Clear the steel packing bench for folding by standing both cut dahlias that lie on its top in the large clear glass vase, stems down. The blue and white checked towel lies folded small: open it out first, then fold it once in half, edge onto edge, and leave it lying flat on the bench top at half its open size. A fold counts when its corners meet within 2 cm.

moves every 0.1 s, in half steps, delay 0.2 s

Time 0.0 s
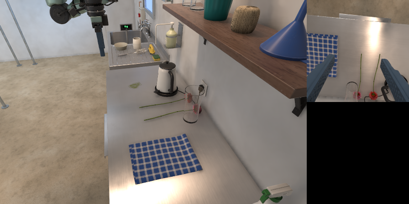C538 R446576436500600500477500597080e450527510

hold
R500502500
R500510500e500510500
R500520500e500520500
R500528500e500530500
R500536500e500536500
R500544500e500542500
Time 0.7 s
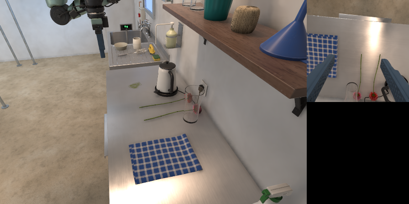C538 R446579436500600500477500597080e450529510

R500550500e501546502
R500548500e501546502
R500546500e500544500
R500542500e500542500
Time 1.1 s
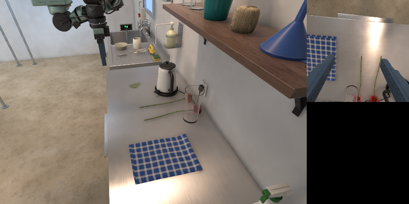C538 R446588436500600500477500597080e450539510

R500540500e500540500
R500538500e500540500
R500540500e500540500
R500540500e500540500
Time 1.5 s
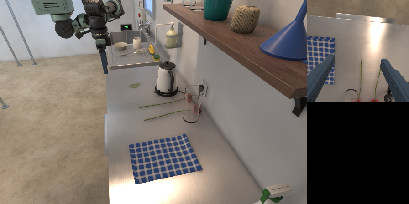C538 R446598436500600500477500597080e450548510

R500540500e500540500
R500540500e500540500
R500542500e500540500
R500540500e500540500
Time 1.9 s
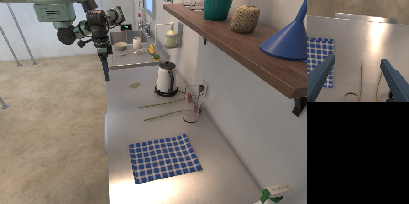C538 R446607436500600500477500597080e450557510

R500540500e500540500
R500536500e500540500
R500538500e500540500
R500540500e500540500
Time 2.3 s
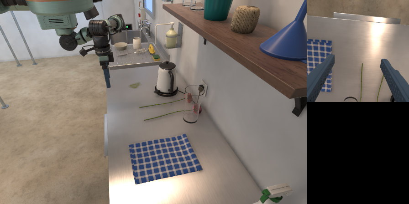C538 R446616436500600500477500597080e450566510

R500542500e500540500
R500538500e500538500
R500536500e500538500
R500538500e500538500
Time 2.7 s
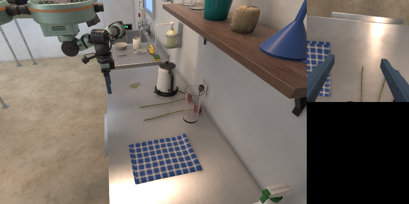C538 R446625436500600500477500597080e450575510

R500538500e500538500
R500536500e500536500
R500532500e500534500
R500524500e497530499
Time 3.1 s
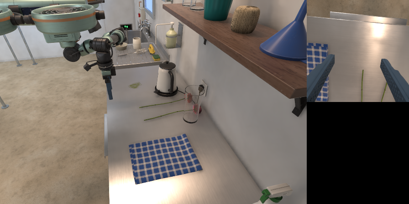C538 R446633436500600500477500597080e450583510

R500514500e497520499
hold
hold
hold
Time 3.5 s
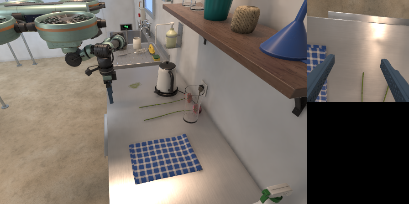C538 R446639436500600500477500597080e450589510

R500502500
hold
R508504502500500500496
R532516512500500496500
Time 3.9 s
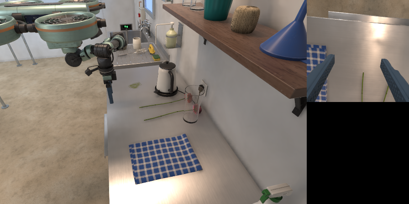C538 R446638436500600500477500597080e450589510

R557530523500500493495
R575538531502500492500
R584540535501500490495
R586540534500500488500
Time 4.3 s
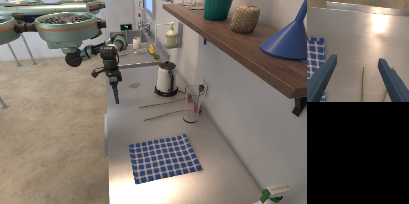C538 R455643440503600500477500597071e450591513

R586542534500500488495
R586542534501500490500
R586540534501500490495
R586542534500498488500
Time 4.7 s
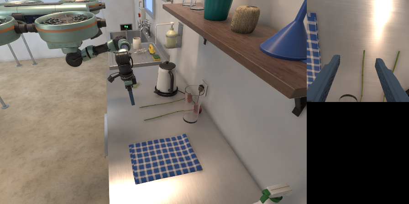C538 R474652447511599501477502597061e451596519

R586542534500498488494
R586542534502500487500
R586540534502500487495
R586540534500500488500
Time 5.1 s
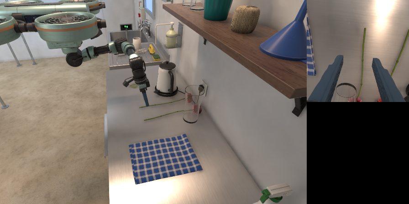C538 R493661455519598502476503597050e451601523

R586540534500500488495
R584540535500500488500
R586542534501500490495
R586542534501500490500
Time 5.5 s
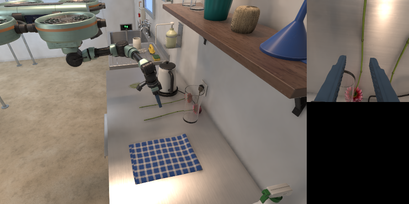C538 R512670463527596503477504597040e452606523

R582538531500500488497
R569532528501500490500
R552524519500500493500
R527512507500500496500
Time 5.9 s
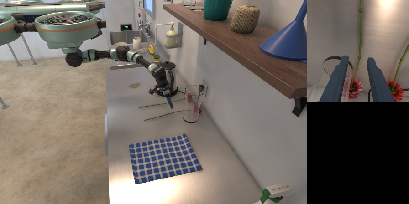C538 R530679470533594504477504597032e453612519

hold
hold
hold
R507520500
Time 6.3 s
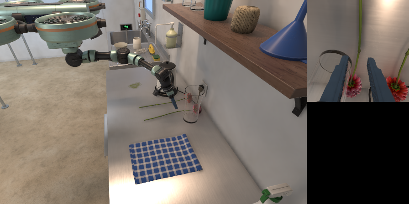C538 R535681472536593504477505597032e453615516

R514540504
R515550503
R515548503
R515546503
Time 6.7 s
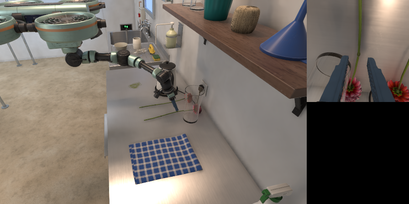C538 R537687472536593504477505597032e453617514

R513542502
R507526500
hold
hold
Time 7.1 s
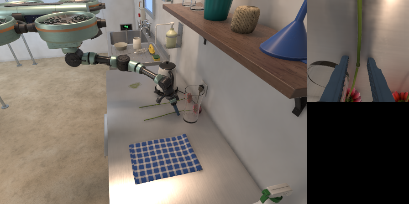C538 R540697473536593504477505597032e453623508

R500500500500500500494
hold
R500500500500500500494
R500500500500500500494
R500500500500500500494
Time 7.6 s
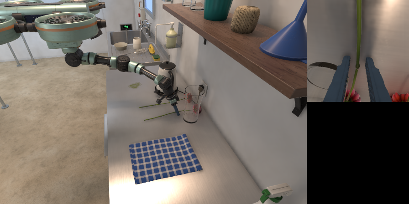C538 R540697473536593504477505597026e453624507

R500500500500500500494
R500500500500500500494
R500500500500500500495
R500500500500500500496
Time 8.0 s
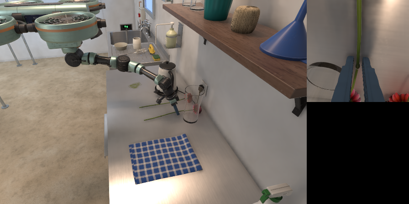C538 R540697473536593504477505597014e453624507

R500500500500500500497
hold
hold
R500500500500500500497
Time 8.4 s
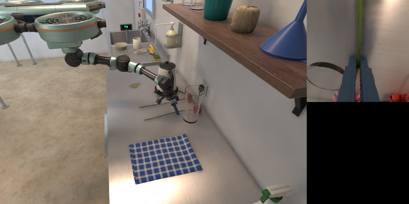C538 R540697473536593504477505597005e453624507

R500500500500500500504
hold
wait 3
R495466499
R488430502499500498500
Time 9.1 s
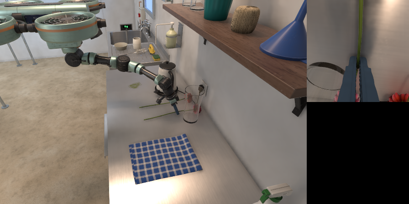C538 R540697473536593504477505597004e453624507

R481412520499504494500
R477412541500510488500
R476416555498514485500
R475418561496516481500e466460614
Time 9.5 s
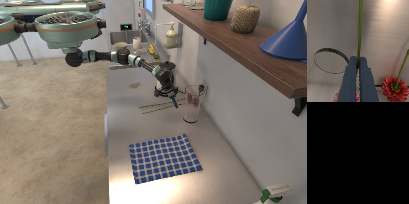C538 R537682476540592503479506598004e453616517

R475416561497518479500e453468612
R478416554498520476500
R485422538499522473500
R490428519499524473500
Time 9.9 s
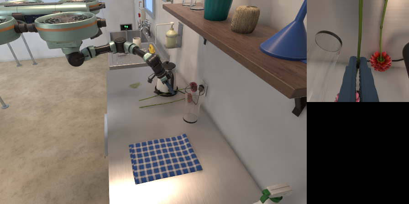C538 R532664489553585495493510599004e446607542

R497436499499524473500
R504442484498522471500
R510450473498522471500
R511454466496524472504
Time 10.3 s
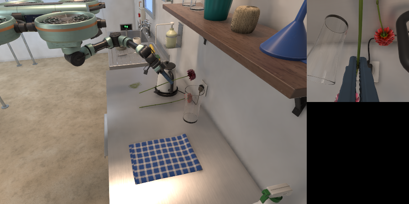C538 R530648492568572484513510599004e436602556

R510456465496524472500
R508454466498524471500
R508454466498524471500
R508454466498522471500
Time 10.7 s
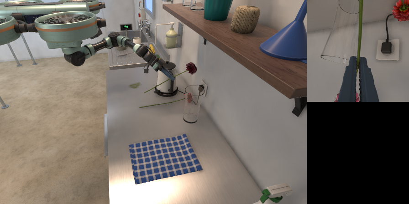C538 R532638484577556469532507594004e433603560

R508454466498522471500
R507454464498524471500
R508454466498524471500
R506454467497524470500
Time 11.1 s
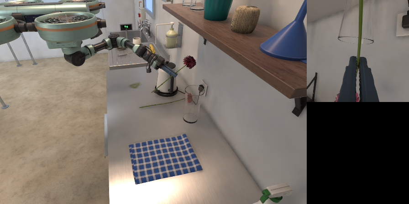C538 R534628477581538454549500587004e432606561

R505454465495524471500
R505454465496522472500
R502454464498522471500
R502454464498524471500
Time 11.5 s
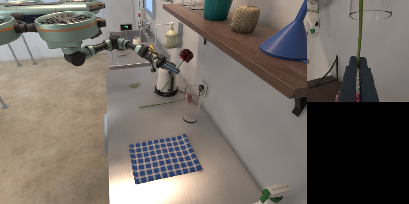C538 R535617469577519439563490577004e432608561

R503454466498524471500
R502454467498524471500
R502454467498524471500
R502454467498522471500
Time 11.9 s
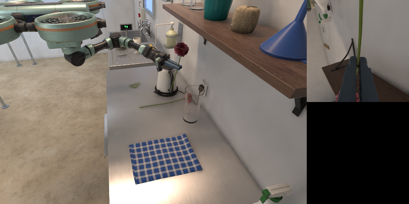C538 R536607461567502426572476565004e435604558

R501456465496522472500
R499456466496524472500
R500456468498524471500
R500456468498522471500
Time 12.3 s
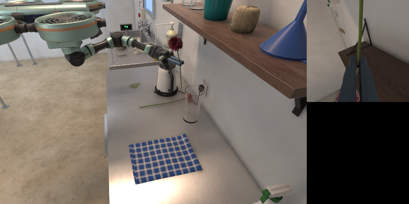C538 R536597454552487415576461552004e440600550

R499460470497520474500
R499470478498516480500
R500484488499508489500
hold
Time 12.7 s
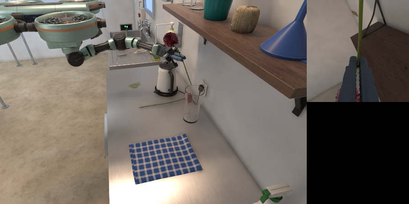C538 R536589447534477409574446541004e446600539

hold
hold
R518526499500494507500
R535554501498488517500
R544570500499486522500
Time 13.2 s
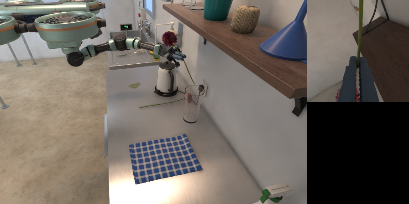C538 R536587446531476408573444539004e448601536

R547572501499484522500
R548574500499484522500
R548574500499484522500
R547574501500484521500
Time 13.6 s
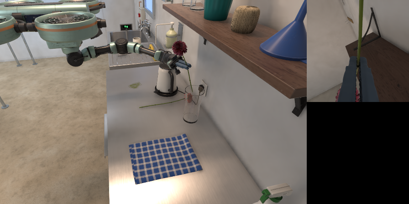C538 R545601446543480412576455547004e449607534

R548574503500484521500
R548574503499482522500
R547574501499482522500
R542568501499484519500
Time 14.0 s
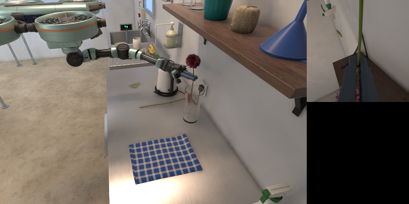C538 R555617447556487418576468557004e451614528

R536558502500488516500
R522534501499492510500
hold
hold
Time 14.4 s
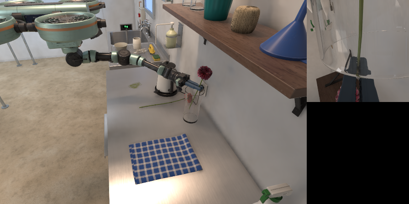C538 R565632447566495425573480565004e453620519

hold
R500500500500500500524
R498500501
R497500502
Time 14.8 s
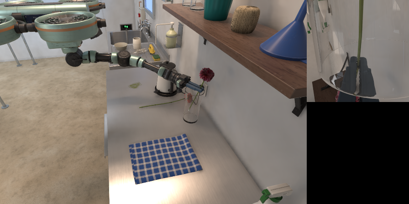C538 R565633447567496426572481567004e453620518

R497500506
R486502520
R472502532
R460502543
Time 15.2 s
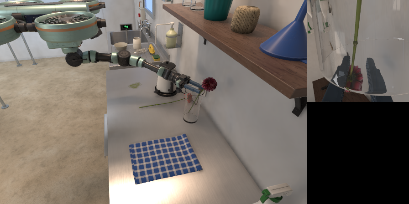C538 R565633448567496426572481567028e453620519

R456502548
R459500542500502500500
R468500532
R482502517
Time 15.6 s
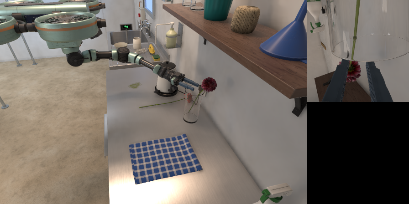C538 R557634456568496426572481567028e448621536

hold
hold
hold
hold
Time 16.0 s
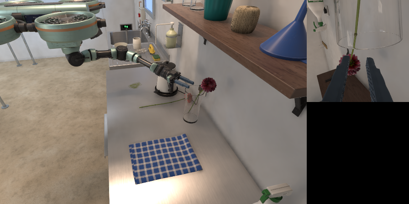C538 R553634461567496426572481566028e445621543

R493498504494496510500
R485496506489492520500
R475494509480490530500
R469492511475486537500
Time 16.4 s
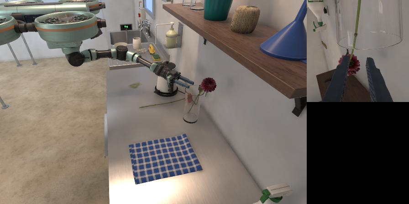C538 R552634461568497427572484567028e445621544

R467492510474484543500
R465492511470484545500
R466494513469482543500
R468498516469480543500
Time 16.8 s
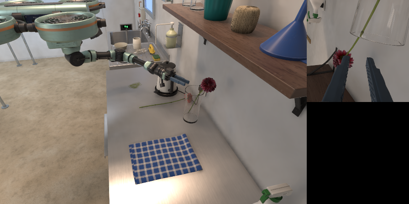C538 R546632463575504434565515574028e439630551

R470500517467478542500
R472502516466478540500
R474504515467476539500
R476506514467476539500
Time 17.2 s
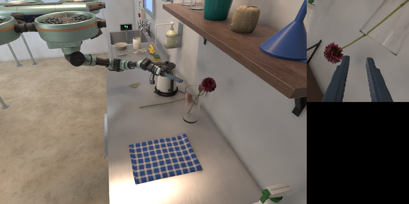C538 R538631466581515443543552574028e433648548

R477506513466474538500
R478508515465472536500
R478510515464470534500
R481512515464470534500
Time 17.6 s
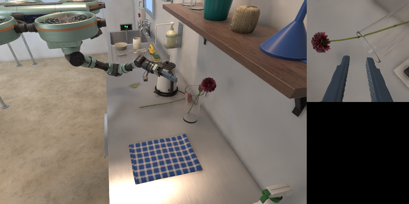C538 R533632470585526453510578562028e432654543

R483514514465470532500
R486516515464468530500
R487518517464466530500
R487518517466464529500
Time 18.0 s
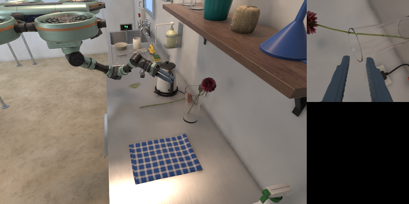C538 R529635473586537464477590537028e432658538

R488520516465464527500
R491522517465464527500
R494526517466462524500e509498483
R494526517467460523503e511486503
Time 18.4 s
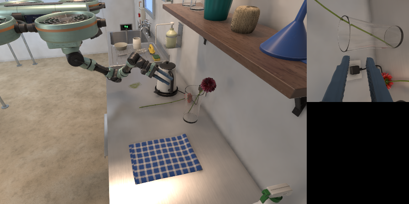C538 R526639477585547476452588503028e433660532

R494528517466458522500e514474517
R497530518466458522500e515470522
R498532517468458521500e514470520
R501532518469456518500e513468518
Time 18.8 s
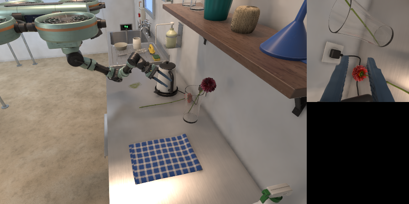C538 R524644480581557487442574465031e435657532

R501536518468454516500e513468515
R504536519469454515500e512470514
R506538519469454515500e513468511
R506540519471452514500e513466511
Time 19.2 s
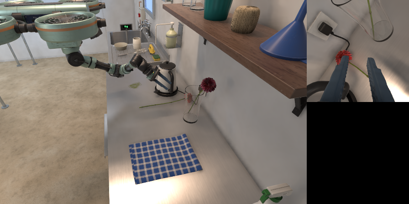C538 R524652484575566499451554431031e438651536

R508542518473450513500e515466505
R510544517474450510500e515466503
R513550518476450511500e515466498
R516556523477450513500e517468490
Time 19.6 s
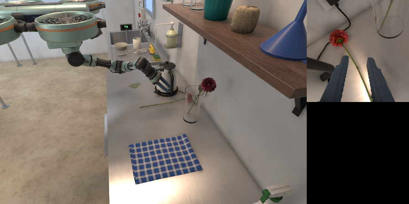C538 R526661489566575509476532408031e441643537

R521562525482452513500e517484474
R524568526487454514500e516498459
R518560520492464514500e515494462
R513544515496476509500e513486474
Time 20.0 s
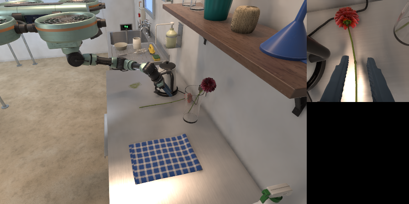C538 R529673494553582519511516402031e445637535

R508522509498488504500
hold
R500500500500500500500
hold
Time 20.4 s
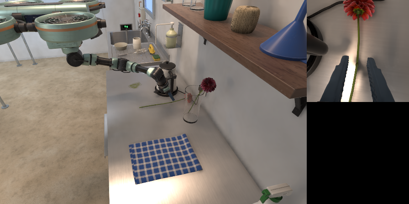C538 R533683497542587525529514405031e448636529

R503502501
R510516506
R517532509
R519540512
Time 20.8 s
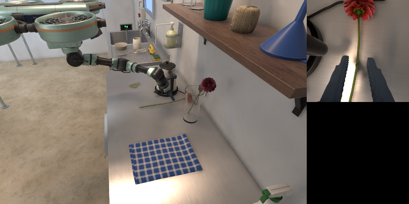C538 R533684497542587525529513405031e448636528

R519540512
R519540512
R518536511
R510522506
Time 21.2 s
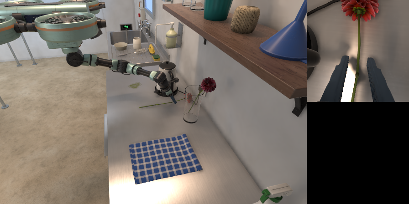C538 R537692500542587525529514405031e448638526

hold
hold
R500500500500500500494
hold
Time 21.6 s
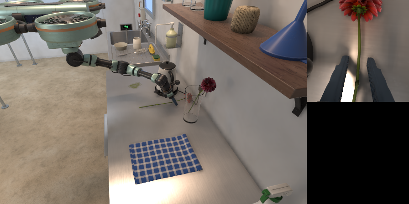C538 R539696501542587525529514405031e448639524

R500498500500500500494
R500498500500500500494
hold
R500500500500500500494
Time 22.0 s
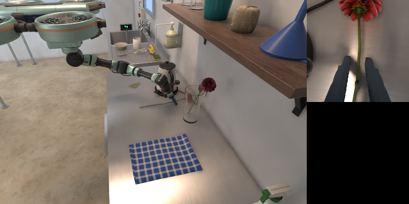C538 R539696501542587525529514405019e448639524

hold
R500500500500500500496
hold
R500500500500500500497
